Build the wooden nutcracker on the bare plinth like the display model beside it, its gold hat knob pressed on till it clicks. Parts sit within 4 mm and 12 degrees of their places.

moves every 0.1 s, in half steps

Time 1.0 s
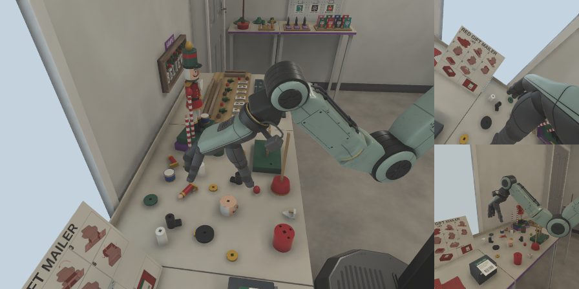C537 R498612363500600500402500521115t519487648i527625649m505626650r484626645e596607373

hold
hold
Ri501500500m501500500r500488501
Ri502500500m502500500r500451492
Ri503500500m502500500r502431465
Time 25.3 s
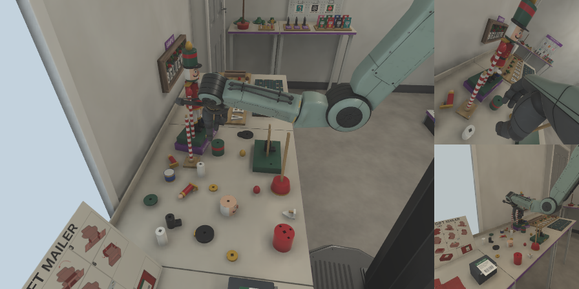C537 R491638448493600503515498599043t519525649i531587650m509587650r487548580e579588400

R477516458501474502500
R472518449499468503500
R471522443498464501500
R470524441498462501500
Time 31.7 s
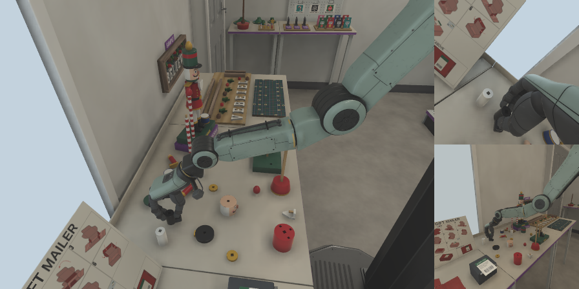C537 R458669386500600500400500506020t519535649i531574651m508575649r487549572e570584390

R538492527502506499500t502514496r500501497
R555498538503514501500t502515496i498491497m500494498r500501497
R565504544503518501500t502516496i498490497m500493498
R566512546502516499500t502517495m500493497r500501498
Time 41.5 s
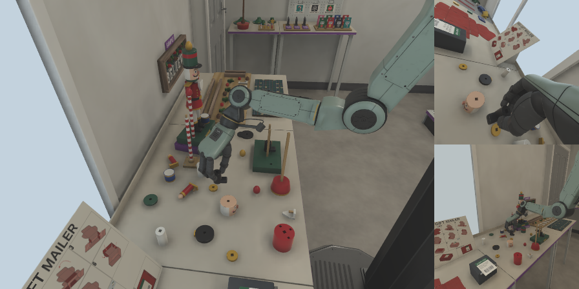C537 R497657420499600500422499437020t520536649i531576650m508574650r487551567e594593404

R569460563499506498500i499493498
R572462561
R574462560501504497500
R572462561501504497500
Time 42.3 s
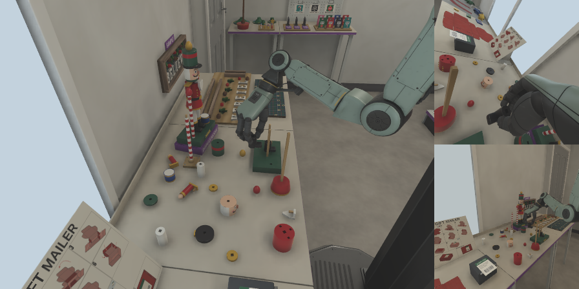C537 R530640446499600499417499444019t520536649i531576650m508574650r487551567e609597405

R566466557501504497500
R556470552501506497500
R543476540502506499500
R530484529502504499500
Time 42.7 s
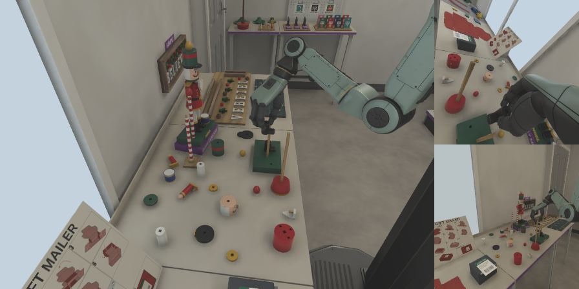C537 R541634456499600500415499447019t520536649i531576650m508574650r487551567e612597407

R516492516501504497500
hold
Rt499516496
hold
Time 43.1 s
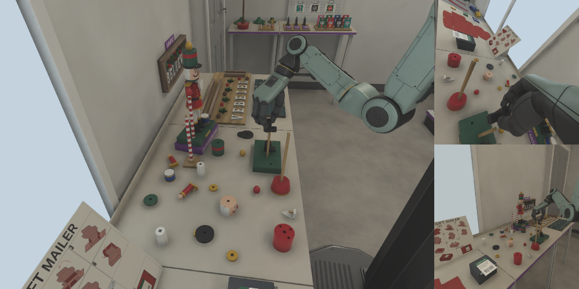C537 R542633457500600500414500449020t520536649i531576650m508574650r487551567e612597408

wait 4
R500500500
hold
hold
R507500508501498502500
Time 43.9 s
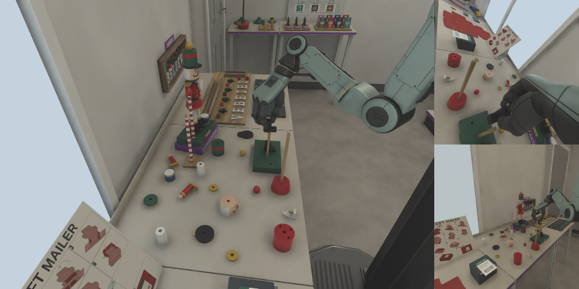C537 R542633457500600501414500448020t519536649i531575650m508574650r487551567e612597408

R512500518499496503500
R514500522499494503500
R516502521501494502500
R510506515501496502500
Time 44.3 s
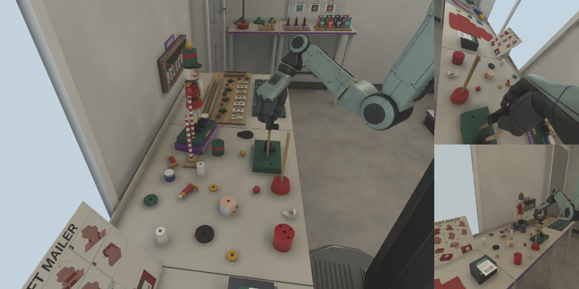C537 R546633462498600501416499445020t519536649i531575650m508574650r487551567e612596410

R505510509
R502512504
R502512499
R501510497
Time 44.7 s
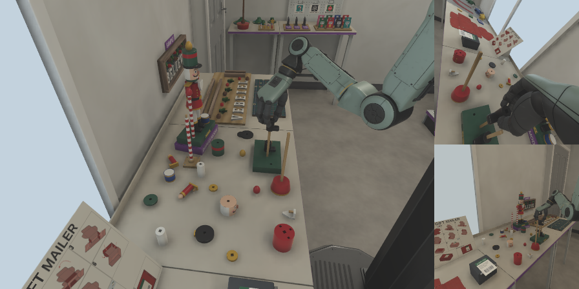C537 R546636462498600501417498445020t519536649i531575650m508574650r487551567e612596410

R500508500
R500506500
hold
hold
hold
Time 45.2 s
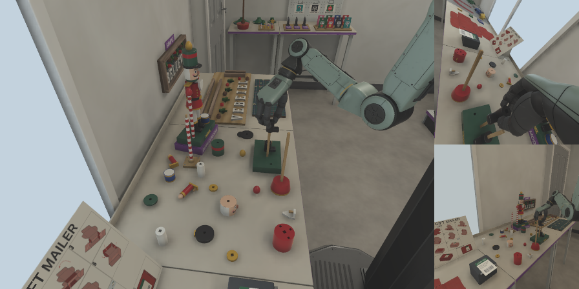C537 R546637462498600501417499445020t519536649i531575650m508574650r487551567e612596410

R500510500
R500522500
R500534500
R500542500
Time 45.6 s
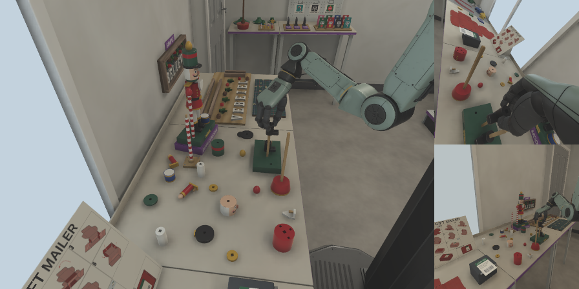C537 R546642462498600501417499445020t519536649i531575650m508574650r487551567e612596409

R500550500
R500554500m500490496
R500554500
R500554500
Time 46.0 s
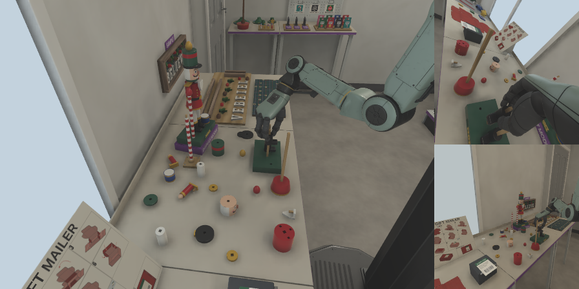C537 R546653462498600500417499445020t519536649i531575650m509574650r487551567e612596409

R500552500
R500550500
R500542500
R500534500
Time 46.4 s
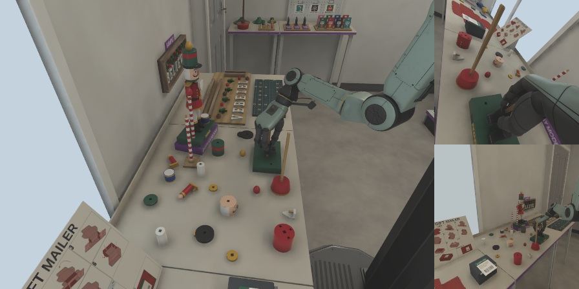C537 R546664462498600500417499445020t519536649i531575650m509574650r487551567e612596409

R500524500
R500514500
hold
R500502500
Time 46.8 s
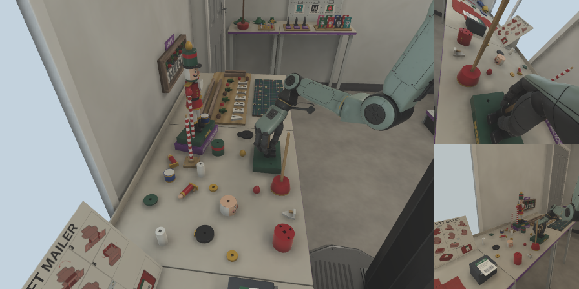C537 R546668462498600501417499445020t519536649i531575650m509574650r487551567e612596410

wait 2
Rt499512497i499495499m499492497
Rt500504499i500498500m500497499
Rt500499500i500501500m500501500
hold
Rt500499500i500501500m500501500
R500500500i500501500m500501500
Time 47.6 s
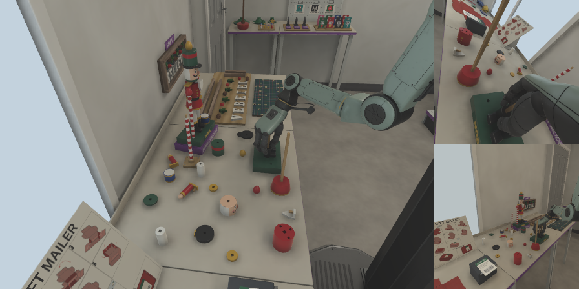C537 R546668462498600501417499445024t519534649i531577650m509576650r487551567e612596410

Rt500497500i500503500m500503500
Rt500494500i500506500m500507500r500499503
Rt500496500r500498507
Ri500502500m500503500r500497508
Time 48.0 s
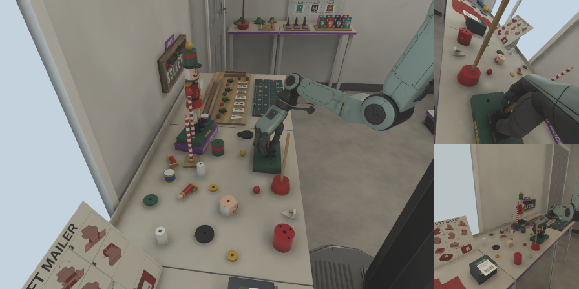C537 R546668462498600501417499445034t519529649i531583650m509583650r487549573e612596410

Rt500501500r500499507
Rr500500505
R500496500r500500503
R500484500r500500502
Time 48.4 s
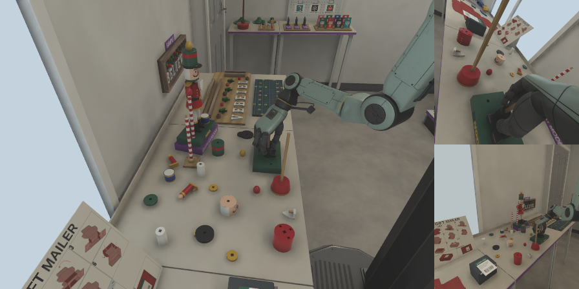C537 R546667462498600501417499445033t519530649i531582650m509583650r487548579e612596410

R502472499
R502458499
R502448499
R500444500
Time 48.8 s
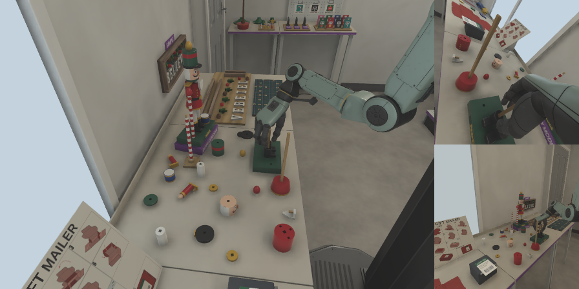C537 R546657462498600501417499445033t519530649i531582650m509583650r487549580e613597408

R501446497500500500500
R507448487504502503500
R511448474507506505500
R500450459509514504500
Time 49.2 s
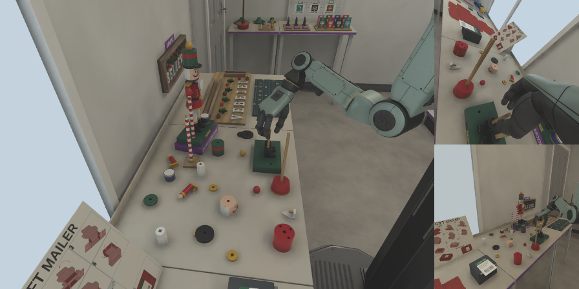C537 R547645459495600505415499448033t519530649i531582650m509583650r487549580e616598403

R482454451506522503500
R457464451504528503500
R436474458503532501500
R421482464501534502500
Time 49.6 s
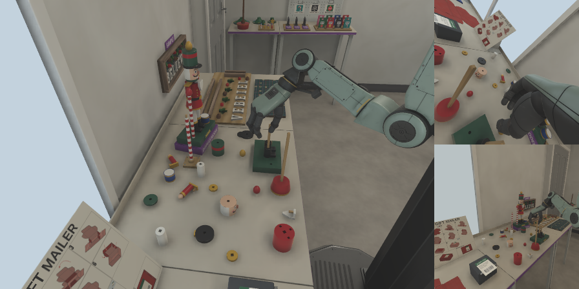C537 R537638449497599510405500468033t519530649i531582650m509583650r487549580e620598394

R412486468501536502500
R405492472498536501500
R400496475498536501500
R397500479499536503500
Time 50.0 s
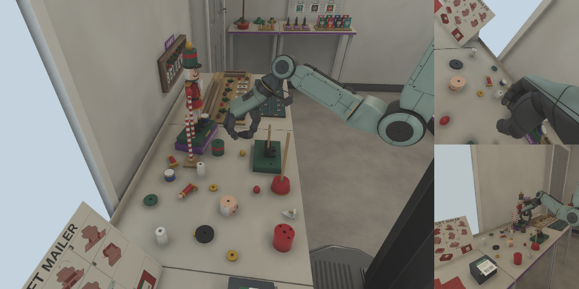C537 R516636443500600510400500495033t519530649i531582650m509583650r487549580e616598396

R396502482497534504500
R397506486496532502500
R396508489498532501500
R394508490498532501500
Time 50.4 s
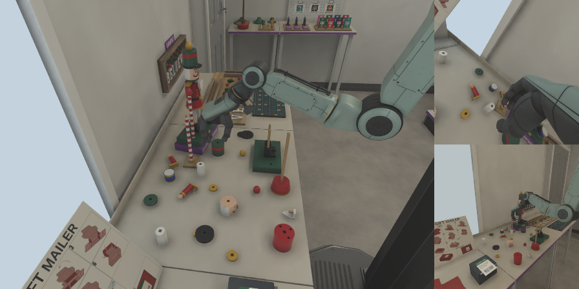C537 R493638440502600507402500520033t519530649i531582650m509583650r487549580e602596400

R395510491497532504500
R396510493497530504500
R397512495497528504500
R399512498497528504500
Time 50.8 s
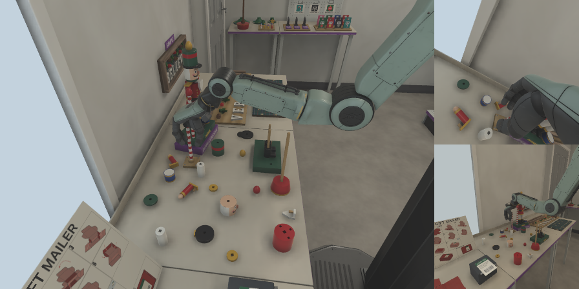C537 R470640439502600504409500542033t519530649i531582650m509583650r487549580e583590403

R406514499496526502500
R412514502496524502500
R421512502497520504500
R443508504497516504500
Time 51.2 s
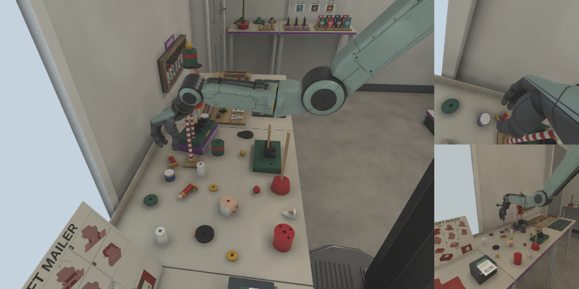C537 R452643439501600501418501557033t519530649i531582650m509583650r487549580e564579405

R467506502497512504500
R486504503499508503500
hold
hold
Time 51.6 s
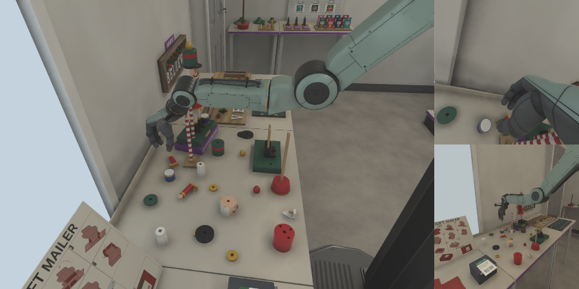C537 R449643439500600500420500561033t519530649i531582650m509583650r487549580e559575406

hold
R500506500e500508500
R500520500e500520500
R500534500e500534500
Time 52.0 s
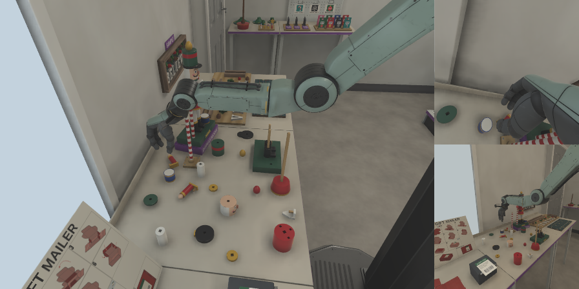C537 R449647439500600500420500561033t519530649i531582650m509583650r487549580e559577406

R500544500e500542500
R500554500e500542500
R500552500e498540501
R500542500e500540500
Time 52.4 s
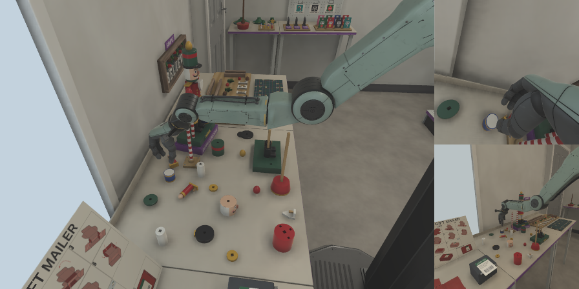C537 R449658439500600500420500561033t519530649i531582650m509583650r487549580e559586406

R500538500e500540500
R500536500e503540501
R500538500e500542500
R500542500e500542500
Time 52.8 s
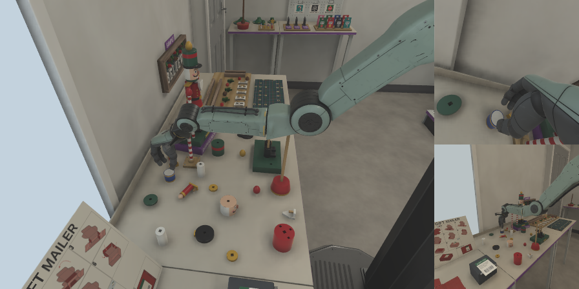C537 R449666439500600500420500561033t519530649i531582650m509583650r487549580e559595406

R500538500e503542501
R500522500e503540501
R500508500
hold
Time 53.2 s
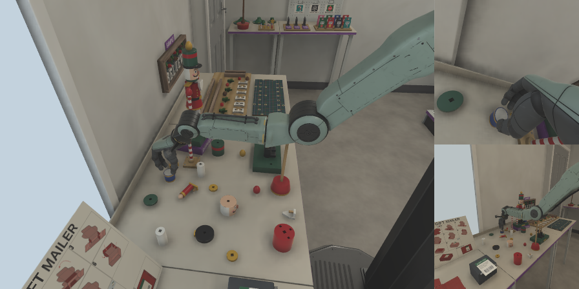C537 R449670439500600500420500561033t519530649i531582650m509583650r487549580e559603405

hold
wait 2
Rt500499500i500501500m500501500
Rt500495500i500505500m500505500
Rt500492500i500508500m500508500
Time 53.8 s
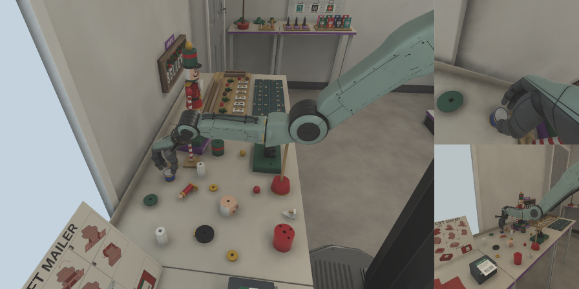C537 R449671439500600500420500561037t519528649i531584650m509584650r487549580e559602406

Rt500490500i500510500m500510500
hold
hold
hold
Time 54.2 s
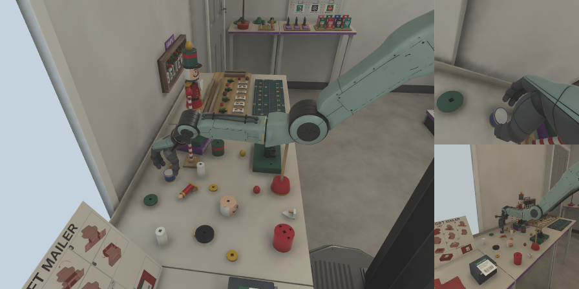C537 R449671439500600500420500561056t519519649i531594650m509594650r487549580e559602406

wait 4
R501506502
R504510503500502500500
R504510503500504500500
R501512502
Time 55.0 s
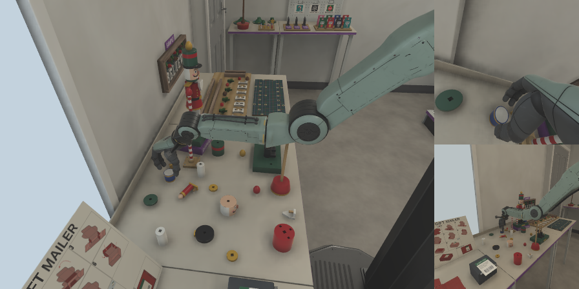C537 R449672440500600500421500562056t519519649i531594650m509594650r487549580e559602406

R500512500
R500510500
R500510500
R500512500
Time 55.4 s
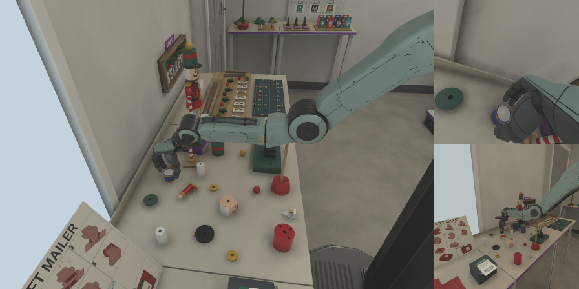C537 R449675440500600500421500562056t519519649i531594650m509594650r487549580e558602406

R500510500
R500510500
R500510500
R500506500
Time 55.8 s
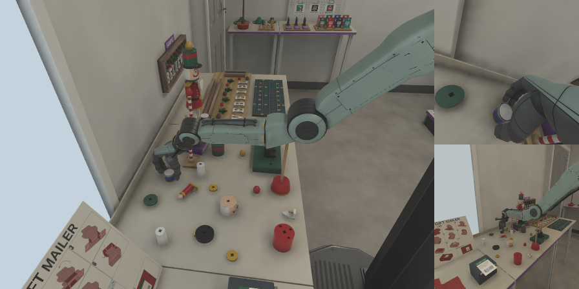C537 R449677440500600500421500562056t519519649i531594650m509594650r487549580e558601406

hold
hold
Rt500505500i500498500m500498500
Rt500508500i500495500m500494500
Ri500495500
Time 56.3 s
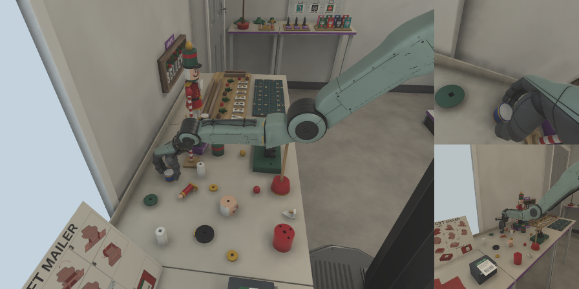C537 R449678440500600500421500562050t519523649i531592650m509592650r487549580e558601406

Rt500505500i500495500m500494500
Rt500505500i500495500m500494500
Ri500495500m500494500
Rt500505500i500495500m500494500
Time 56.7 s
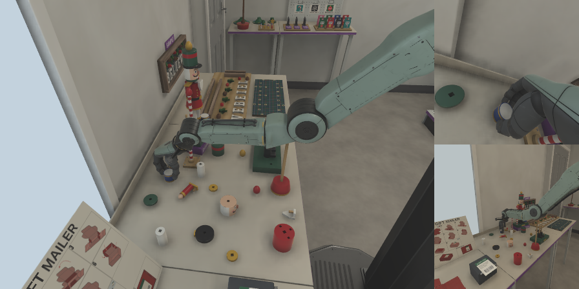C537 R449678440500600500421500562037t519529649i531585650m509584650r487549580e558601406

Rt500500499i500494500m500499500
Rt500505499i500498500m499498499
Rt501512497i499497499m499495498r500500498
Rt501515497i499496499m500494498r500500496
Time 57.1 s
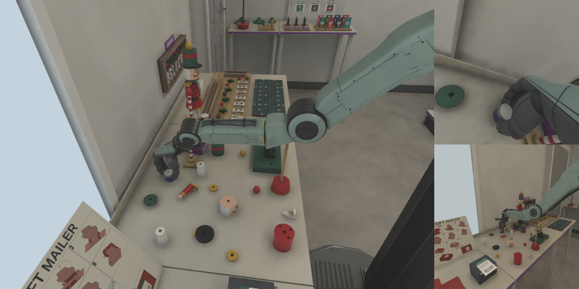C537 R449678440500600500421500562034t519529649i531583650m508583650r487549579e558601406

Ri499495498
R500498500i499494498m500494498r500500497
R500490500r500500497
R500480500i499494499r500500497
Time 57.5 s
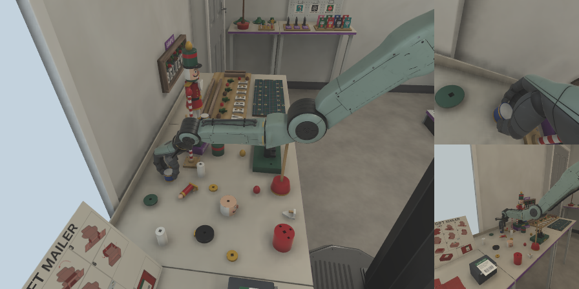C537 R449677440500600500421500562033t519530649i531583650m508582650r487549574e558601406

R500474500r500500497
R500472500r500501497
R504470498501502497500
R507468496504502495500r500501497
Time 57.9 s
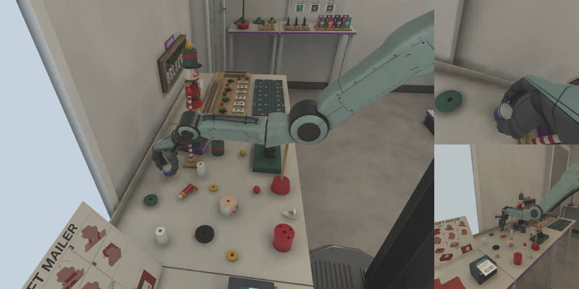C537 R450671440500600500422500562033t519530649i531583650m508582650r487550571e559602405

R517464493506502494500
R526462490506502494500
R541460487506500494500t501513497m500493498r500502499
R554460486506500494500t501515497i499493499
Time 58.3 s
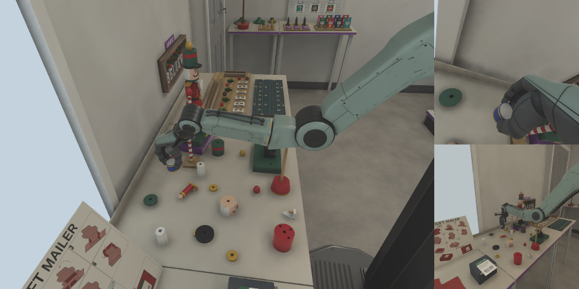C537 R456662438504600505422500563033t519530649i531583650m508582650r487551568e564606403

R568460488506502494500t501516496i499492498m500492497
R578460489508502493500t502517496i499491498
R590462494506502494500m500491497
R598466501503500494500
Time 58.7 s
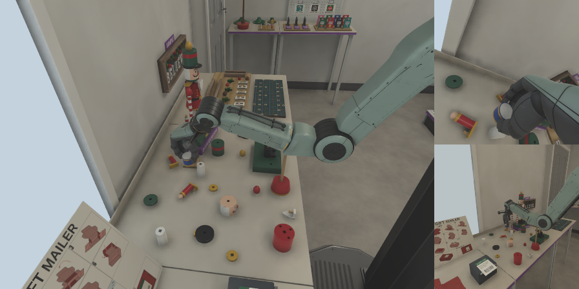C537 R473653436507599510423499564033t519530649i531583650m508582650r487552568e578615399

R603470514503500494500
R599474528
R595478544499498498500
R589482558497496499500
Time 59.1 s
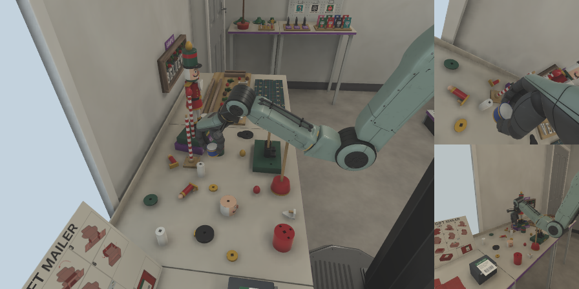C537 R495647441508599511423499563033t519530649i531583650m508582650r487552568e594621398

R579488573496496500500
R569494585495496503500
R560500593493496504500
R555502596493494504500
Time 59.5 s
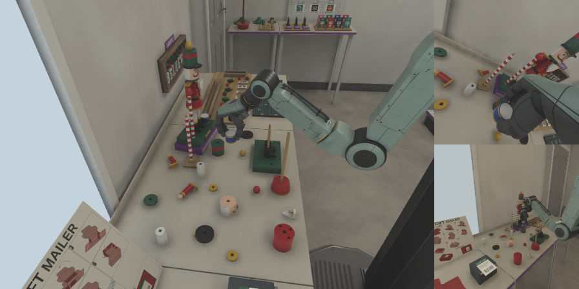C537 R511645458505600507421500561033t519530649i531583650m508582650r487552568e603623402

R553506596493494504500
R555512593493494504500
R563520586494494506500
R569526576494492506500
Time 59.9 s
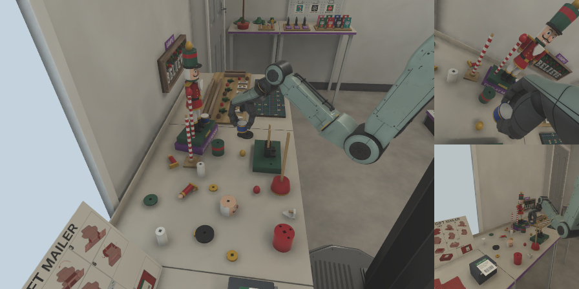C537 R523648478501600501417500556033t519530649i531583650m508582650r487552568e606623408

R580536559495492503500
R586542540498492501500
R580548518500492500500
R565548503502494499500
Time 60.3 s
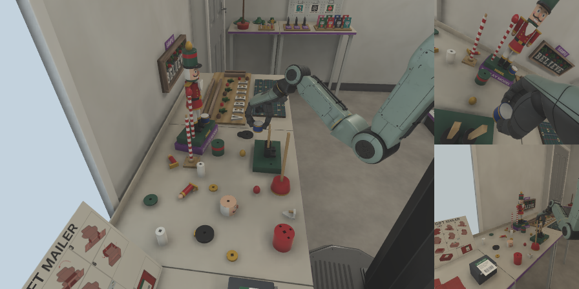C537 R541657488499600499414500550033t519530649i531583650m508582650r487552568e613624407

R542542498504496498500
R519532497
R506520499
hold
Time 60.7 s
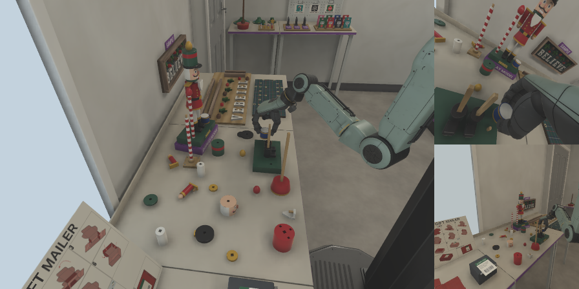C537 R547665487500600500413500549033t519530649i531583650m508582650r487552568e616625403

hold
R499498498
hold
R500500500500498500500
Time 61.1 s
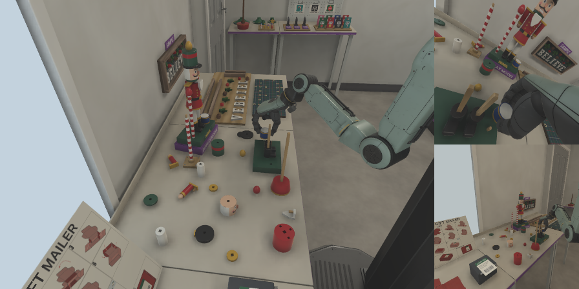C537 R547664487500600500413500549033t519530649i531583650m508582650r487552568e616625403

hold
hold
hold
R506498494
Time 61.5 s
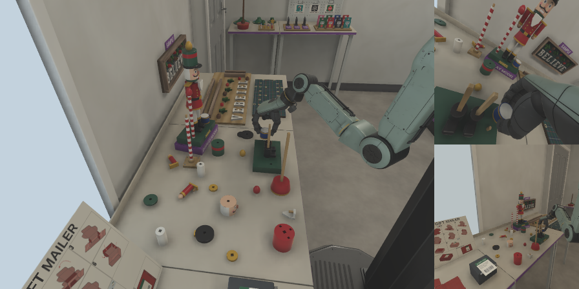C537 R547665487500600500412500548033t519530649i531583650m508582650r487552568e616625403

R514498488
R520500482
R525500479
R522500481501502502500
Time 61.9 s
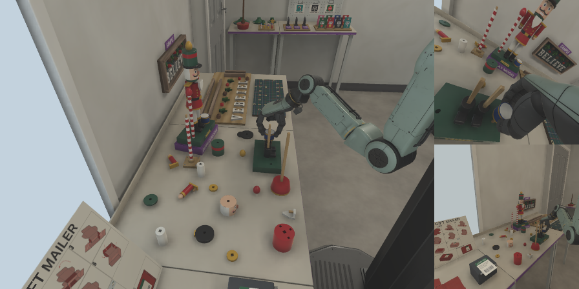C537 R552664483499600500412499548033t519530649i531583650m508582650r487552568e619625399

R515502485
R510504492
R505510497
R502512499
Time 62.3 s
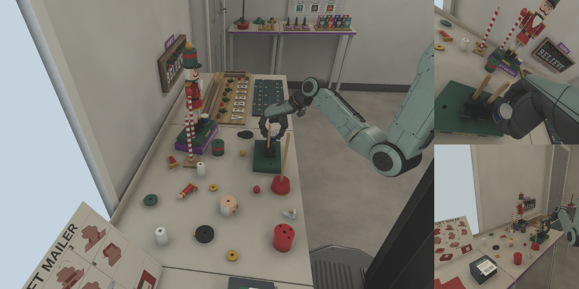C537 R554666481499600500413499549033t519530649i531583650m508582650r487552568e621626395

R500510500
R500508500
R500508500
hold
